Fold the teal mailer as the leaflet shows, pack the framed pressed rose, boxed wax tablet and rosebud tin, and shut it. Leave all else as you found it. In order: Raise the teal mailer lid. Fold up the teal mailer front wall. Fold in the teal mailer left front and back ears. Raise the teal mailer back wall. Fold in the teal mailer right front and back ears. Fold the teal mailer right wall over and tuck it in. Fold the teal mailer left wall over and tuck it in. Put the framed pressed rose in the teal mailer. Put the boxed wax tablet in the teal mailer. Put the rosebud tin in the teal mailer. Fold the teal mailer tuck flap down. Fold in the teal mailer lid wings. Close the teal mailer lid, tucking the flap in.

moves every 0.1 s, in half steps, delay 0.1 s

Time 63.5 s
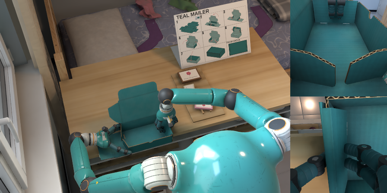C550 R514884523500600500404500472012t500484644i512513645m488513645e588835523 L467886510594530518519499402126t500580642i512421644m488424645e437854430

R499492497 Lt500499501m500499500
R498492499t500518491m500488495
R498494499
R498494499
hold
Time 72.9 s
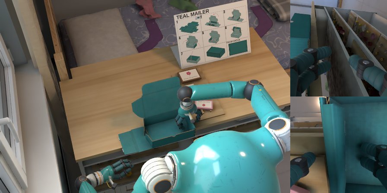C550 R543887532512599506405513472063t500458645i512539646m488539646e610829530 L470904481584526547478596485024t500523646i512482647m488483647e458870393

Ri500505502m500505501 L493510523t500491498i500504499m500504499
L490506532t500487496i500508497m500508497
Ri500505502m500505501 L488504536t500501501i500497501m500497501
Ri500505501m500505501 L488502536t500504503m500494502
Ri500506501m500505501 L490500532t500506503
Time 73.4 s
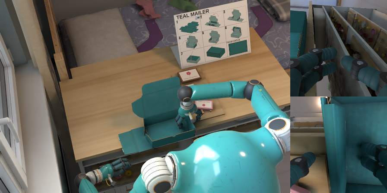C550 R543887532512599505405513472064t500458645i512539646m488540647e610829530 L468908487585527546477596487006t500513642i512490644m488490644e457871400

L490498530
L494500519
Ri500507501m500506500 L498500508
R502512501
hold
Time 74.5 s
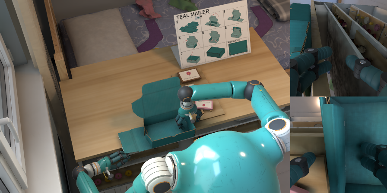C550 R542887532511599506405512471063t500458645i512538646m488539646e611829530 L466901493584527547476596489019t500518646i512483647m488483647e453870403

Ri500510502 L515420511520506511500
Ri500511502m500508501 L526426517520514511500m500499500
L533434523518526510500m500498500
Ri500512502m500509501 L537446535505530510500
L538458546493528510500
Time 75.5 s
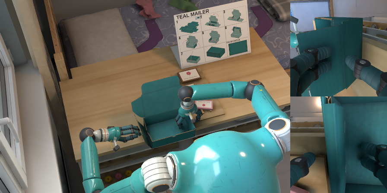C550 R543887532511599505405512471064t500458645i512539646m488540646e611829530 L481873508588540525459591499019t500518645i512483647m488483647e443862421

L527500521485494508500
Ri500514501 L521504513489496513500
Ri500515501m500510501 L518508510491498522500m500499500
L516510509491500529500
L516508509491500529500m500500501
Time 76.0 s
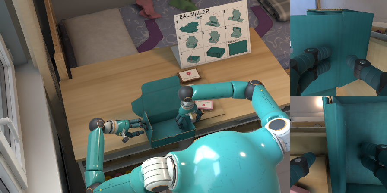C550 R543887532511599505405512471064t500458645i512539647m488540647e611829530 L488874513581554523448584485019t500518645i512483647m488481647e440859427

L513504506493500521500
Ri500516501 L507506504m500499501
Li500498501m500499501
hold
hold
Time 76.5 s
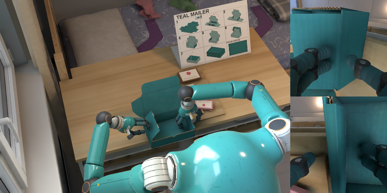C550 R543887532511599505405512471064t500458645i512539647m488540647e611829530 L490874514572566521436575482019t500518645i512484646m488482646e438855430

Ri500517501 L503506503497500501500
Rm500511500 L508508507494500513500i500498501
L513510511491500527500
L513510511489500534500i500498501
Ri500517500 L510510507487500540500
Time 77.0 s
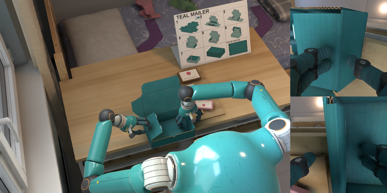C550 R543887532511599505405512471065t500458645i512540646m488541647e611829530 L491875514565573519430568480019t500518645i512483646m488482647e437853434

L509510505487500542500i500497501
Ri500517501 L507510504486500544500m500501500
Ri500517501m500509501 L503510503485500546500
L501510503485500546500i500501500m500501499
L501514504485500546500m500502499e511460571
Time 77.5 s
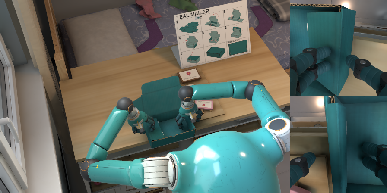C550 R543887532511599505405512471066t500458645i512541646m488542646e611829530 L492877515533594510410534474021t500518645i512481647m488481647e436845449

Rm500508501e488502498 L501518504487500542500e510450568
L501524503490500532500i500502499e513462552
L499528502491500522500i500503499e514482534
Rm500507501 L497532501494500513500m500503500e512498516
L496532501i500503500
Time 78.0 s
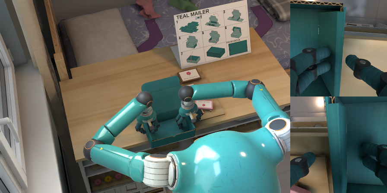C550 R543887532511599505405512471066t500458645i512541646m488542646e611828530 L493880515502600501404502472020t500518646i512481646m488481646e439835464

L494530498
L494526498m500504500
Rm500505501 L494518500i500504500
Rm500503501 Lm500504500
Ri500513501m500502501 Li500504500
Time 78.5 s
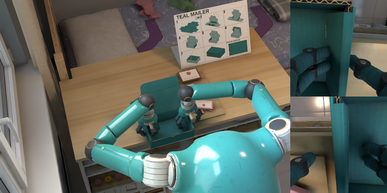C550 R543887532510599505405512471069t500458645i512544646m488545647e611828530 L493885515500600501404500472021t500519646i512481647m488482647e440837464

Ri500512501m500501501 Li500504499
Rm500500501 Lt500496499i500506499m500506499
Ri500511501 Lt500487495i500511496m500512496
Rm500499501 L492506499t500478490i500518493m500518493
Ri500510502m500498501 L492504499t500476489i500520492m500520492
L494500500t500478489
Ri500510502m500498501 L496498501m500519492
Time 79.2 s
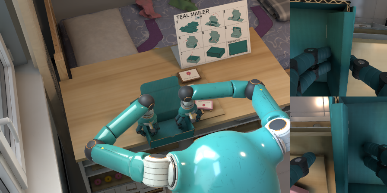C550 R542887532510599505405511471068t500458645i512543647m488544647e611828530 L493885515500600501404500472016t500516645i512483646m488483646e440837464

Rm500497501 L496494501
Ri500510501
Rm500497501 L496492501
Ri500510501
Rm500496500
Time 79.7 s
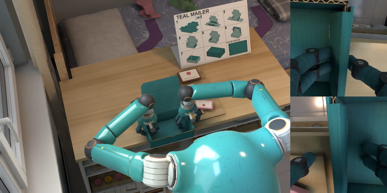C550 R542886532510599505405511471067t500458645i512542647m488543647e611828530 L493884515499600500404500472012t500514644i512486646m488486646e440836464

R506528500i500510501
Ri500510501 Lt500482491i500512495m500512495
hold
Rm500496501
Lt500484492i500511496m500511496
L501502503t500487494i500508497m500508497
L501508503t500490496i500506498m500506498
L502510501t500491497i500504499m500505499
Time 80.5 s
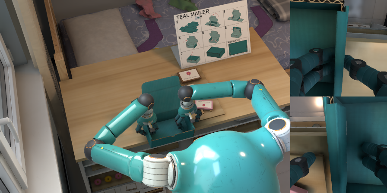C550 R542887532510599505405511471066t500458645i512541646m488542647e611828530 L492884515499600500404499472005t500512644i512490645m488490645e440836464

L502510501t500492497i500503499m500503499
Rm500495501 L502510501t500493497
L502514501i500502499m500502499
L502514501t500494497
Lt500494498
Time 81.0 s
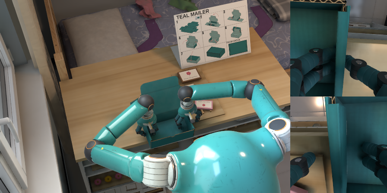C550 R542887532510599505405511471066t500458645i512541646m488542647e611828530 L492886515499600501404499472006t500512644i512490645m488490645e440837463

Li500501500m500502500
Lt500495499m500501500
Rm500494500
Lt500495498
R508522501i500511502 Lt500493497i500502499m500502499
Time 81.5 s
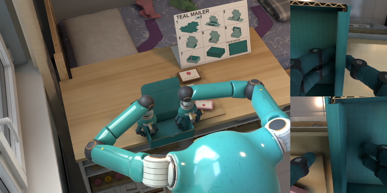C550 R542887532510599505405511471065t500458645i512541646m488541647e611828530 L492886515499600500404499472006t500513644i512489645m488490645e440837463

R508482501 Lt500486494i500508497m500508497
R506432500e493444517 Lt500480490i500513494m500513494
R511392499503500503500i500501500m500503500e516418522
R525384495503498518500i500492499m500504500 L498506499t500481490i500514494m500514494
R561408494502498539500i500491498m500504500 L493506510i500515494m500515494
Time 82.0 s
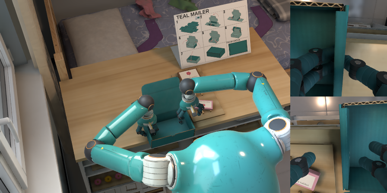C550 R544871531509599506405510472068t500458645i512549648m488537647e612819533 L492886515500600500404500472004t500510643i512490645m488490645e440838463

R595434497502496553500e690500470 L484506522
R608462522504498539500i500497499e681504453 L478506535
R601482558508500515500 L471506545
R587492591509502497500 L465506550498502499500
R580498610507504490500 L465506550
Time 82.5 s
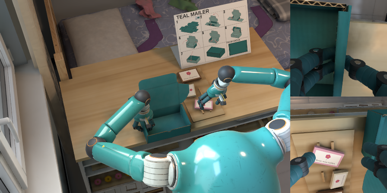C550 R567857539480597512406485469065t500458645i512541646m488540647e650814526 L487886524500600500404500472004t500510643i512490645m488490645e441836466

R574498612508504488500 L470506543
R563500600507504490500 L476506534
R540500565 L485506520
R516500528503502497500 L493506508
R503502505
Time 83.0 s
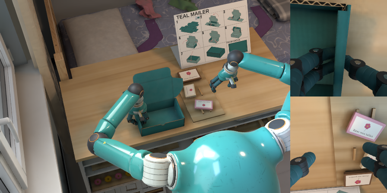C550 R583856563488598518404493472065t500458645i512541646m488540647e658810522 L481886533500600499404500473004t500510643i512490645m488490645e443834470

hold
hold
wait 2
R498504499
hold
hold
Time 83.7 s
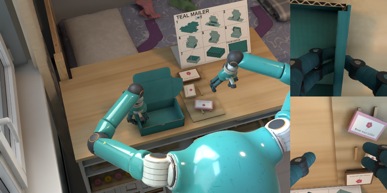C550 R583857562488598519404494472065t500458645i512541646m488540647e658810522 L481886533500600500404500473004t500510643i512490645m488490645e443834470

hold
L500500500500500500500
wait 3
L500502500t500486493i500511495m500512495
L500504500t500495498i500504499m500504499
L501506498t500501500i500499500m500499500
L499506497499500502500t500502500i500498500m500498500
Lt500503500i500497500m500497500
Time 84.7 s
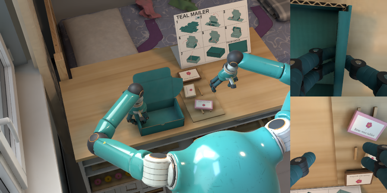C550 R583857562488598519404494472065t500458645i512541646m488540647e658810522 L481886533500600500404500473006t500512644i512489646m488489646e443834470

Lt500504500i500496500m500496500
L500502500t500513501i500486501m500486501
Lt500515502i500484501m500485501
Lt500512501
Lm500494500
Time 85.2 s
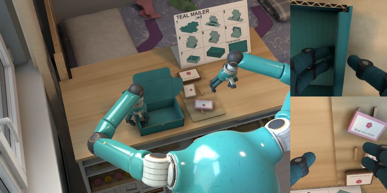C550 R583857562488598519404494472065t500458645i512541646m488540647e658810522 L481887533499600500404499473030t500524645i512477646m488477647e443834470

Lt500503500
hold
Lm500499500
hold
L501496498
L501472496
L502444494
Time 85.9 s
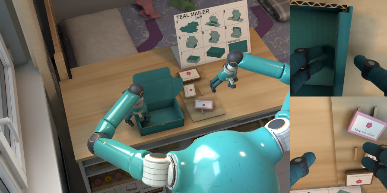C550 R583857563488598519404494472065t500458645i512541646m488540647e658810522 L481887533499600500404499473043t500530645i512471647m488470647e443834470

L502426492e487462506
L500426485e479446502
L481430469504500495500e460448473
L455436450509500492500
L421446437512502489500
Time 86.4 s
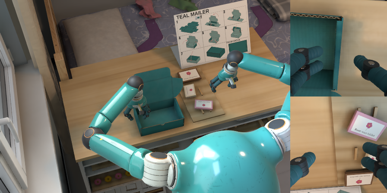C550 R583857563488598519404494472065t500458645i512541646m488540647e658810523 L480869529500600501404500473043t500530645i512471647m488470647e438823468

L396454439512502487500
L383462467511502487500
L390470496507502492500
L431484507503502497500
L475496505
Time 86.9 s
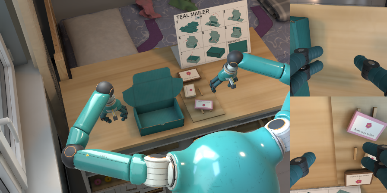C550 R583857562488598519404494472065t500458645i512541646m488540647e658810522 L454857518510599511404512476043t500530645i512471647m488470647e424813443

hold
hold
B501500500
B509504502
L502500501 B521509504
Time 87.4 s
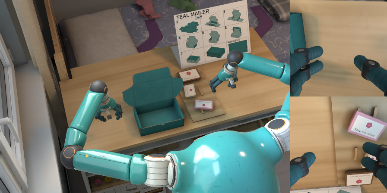C550 R583857563488598519404494472065t500458645i512541646m488540647e658810523 L451857519510599511404513476043t500530645i512471647m488470647e423813443

B530513505
B529513505
B519508503
hold
hold
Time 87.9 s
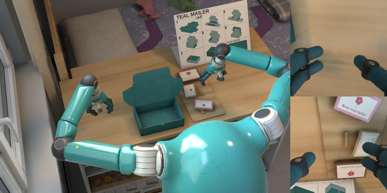C550 R571857574489598518405494470065t500458645i512541646m488540647e648810535 L441858529510599511404513475043t500530645i512471647m488470647e415813451

hold
hold
hold
hold
hold
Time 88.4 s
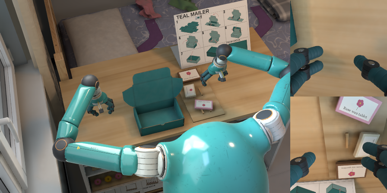C550 R572857573488598518405494471065t500458645i512541646m488540647e648810534 L442857528510599511404513475043t500530645i512471647m488470647e415813451

R492504510t500495500i500505500m500505500
R482510523503500499500t500487500i500513500m500514500
R473514531t500481500i500521500m500521500
R472514533503502499500t500475500i500523500m500521500
R471514535503502499500t500475498i500522498m500523498
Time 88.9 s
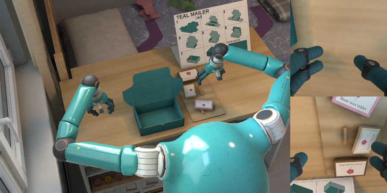C550 R568859578489597520405495471097t500443646i512557647m488556647e644812536 L442857528510599511404513475043t500530645i512471647m488470647e415813451

R471514537504502499500t500475493i500524493m500525493
R468514538504502499500
R468516538t500493496
R471516537503500497500t500497498
R471514537505500497500t500497499
